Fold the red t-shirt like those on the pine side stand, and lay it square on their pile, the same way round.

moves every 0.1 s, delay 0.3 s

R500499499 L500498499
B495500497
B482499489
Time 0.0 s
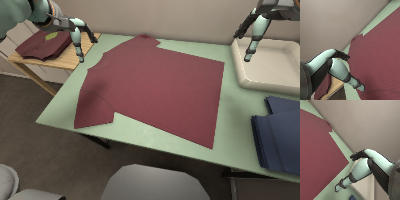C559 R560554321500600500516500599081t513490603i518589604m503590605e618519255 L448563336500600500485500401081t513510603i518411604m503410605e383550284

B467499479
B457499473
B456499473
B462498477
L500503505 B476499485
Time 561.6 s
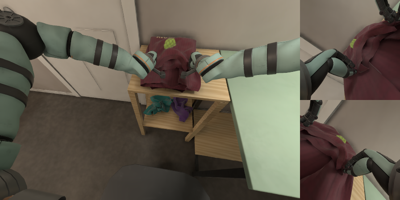C559 R545604356502594535505465594000t513534605i518545606m504540606e594531283 L501606362508594534479535409002t513469605i517453606m503457606e428538310

Rt502520492i498488495m501493497 Lt501490497i500507498m501505497
Rt504530484i497481491m501490494 Lt502478491i498515494m501509495
Rt505531481i498478488m501489493 Lt504467483i497522489m502513492
Lt505464481i495523488m502513492
Rt505530483 Lt505466481i494519489
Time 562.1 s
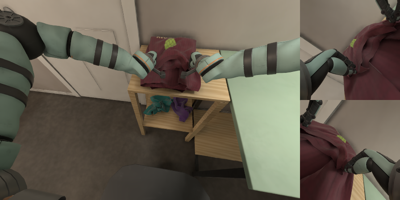C559 R545604356502594535505465594000t512537605i516544606m505539605e594531283 L501606362508594534479535409000t513468606i519456606m503460607e428538310

Li496520489
Li496521488
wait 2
R500496498 L499496498
R500493497501500500500 L499493498501500500500
R499491496502500500500 L499491497502500499500
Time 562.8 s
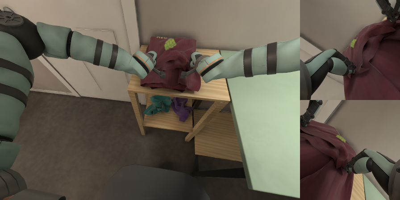C559 R545604356502594535505465594000t511542603i518540605m503538604e594531283 L501606362508594534479535409000t511465605i519459605m503460607e428538310

R499491496502500501500 L499490496502500499500
R499491495502500501500t505527484 L499490495503500500500
R499491494503500500500 L499491494503500499500
R499492494504501500500 L498491494503500499500
R499494493504501500500t501496501i500501501m500504501 L497492494503500499500
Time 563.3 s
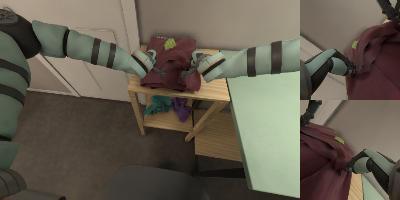C559 R545601355502593537505463593000t511542603i518540605m503538604e596529282 L501603361508593536479537409000t511466605i519459605m503460607e427537310

R499495492504501499500 L497493493504500499500
R498496492504501499500t502499500i499498499m501502500 L497494492504500499500
R498496491504501500500t501505497i499493497m500500499 L497494491504499499500e500500500
R498497490504501500500i499493498e499501501 L496495491505498500500
R499498491505501500500t500503498i500494498m500501500 L496496491505498500500
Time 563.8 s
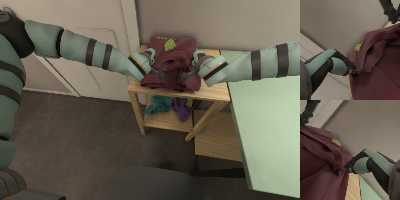C559 R544598352503590543506457590000t512539604i519544606m503539605e598529280 L500599359510590542479543412000t511466605i519459605m503460607e424536309

R499497491505501500500t500500499i500496499m500501501 L496496491504499499500
R498498491504501499500 L496498492503499499500
R498498493503501499500i499497499m499501501 L497498493503499499500
R499499496t499500500i499498499m499502501 L498498496502499500500
hold
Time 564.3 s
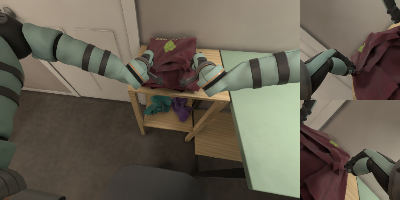C559 R544597348504586550508450586000t512539603i519543606m503540604e598531280 L498597355510586549482550415000t511466605i519459605m503460607e422537309

hold
Rt500500499
hold
Ri501500500
Rt500501499
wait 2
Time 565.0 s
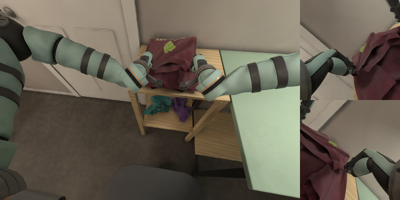C559 R543597347505585553508447585000t511537602i519541605m503540604e598532281 L497597353510585552483553417000t511466605i518460605m503460607e422538309

hold
hold
hold
hold
hold
hold
hold
hold
hold
Ri500501500
hold
Rm501500500
hold
Rt500501500
hold
hold
hold
hold
hold
hold
Rt499501499
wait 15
R500496501497500500500i501502501
R501494503493500501500t499496501i501506502m499505501
R501493504491499501500t499482502i502518503m499517502
R501493505490499501500t499471501i500527501m499526500
R501494507489499501500t500474500i500523500m500519500
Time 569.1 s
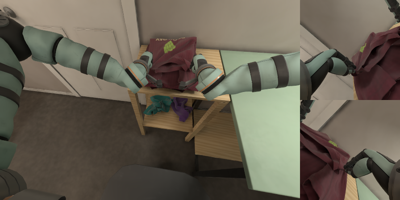C559 R543596347505586551508449586000t511536602i520541605m503541605e598531280 L497597353510585552483553417000t511466605i518460605m503460607e422538309

R501496508489499500500t501484500i499515498m501513499e492488501
R501497508489500500500t501494500i498507498m501507499e490488502
R501498508490500501500e491492503
R501499509490500501500i499501499
R501500509491500501500t501501500
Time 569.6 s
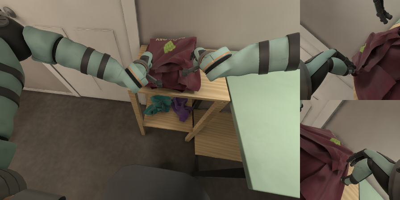C559 R544594350503594533507467594046t511509604i520568607m503566606e597524279 L497597353510585552483553417000t511466605i518460605m503460607e422538309

R501501508492500501500
R502502507493500500500i499499500
R501502506495500500500t501501501
R501501505496500500500
R501500502
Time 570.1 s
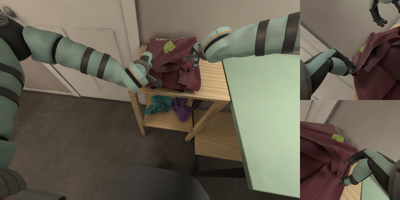C559 R545595355501599515508485599050t512508604i519571606m503570605e592521281 L497597353510585552483553417000t511466605i518460605m503460607e422538309

hold
hold
hold
hold
hold
hold
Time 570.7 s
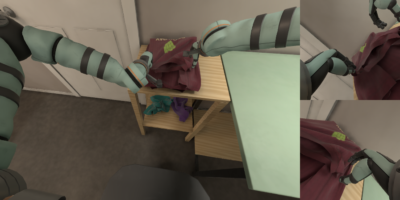C559 R545596357501600509508491599049t512509605i518570606m503570605e590521282 L497597353510585552483553417000t511466605i518460605m503460607e422538309

R500499498
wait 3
R499502499
R499507499499500500500
R500510500
R500511500499500501500
R500511500499500501500
R500511500499500500500
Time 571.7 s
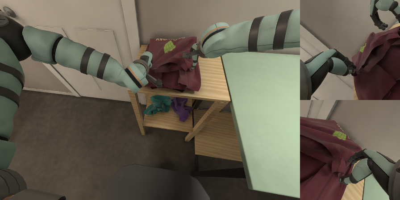C559 R545599357501600508508492599049t512509605i518570606m503570605e590522283 L497597353510585552483553417000t511466605i518460605m503460607e422538309

R500510499499500500500
R500508499499500500500
R500503499
hold
hold
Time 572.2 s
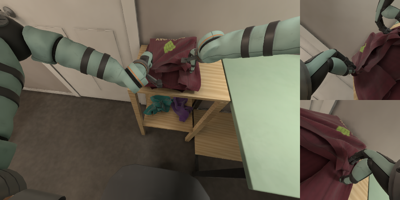C559 R545606358500600506508494600049t512509605i518570606m503570605e589527284 L497597353510585552483553417000t511466605i518460605m503460607e422538309

R500499499i500500499
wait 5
Ri500500501
hold
Ri500499501
hold
hold
hold
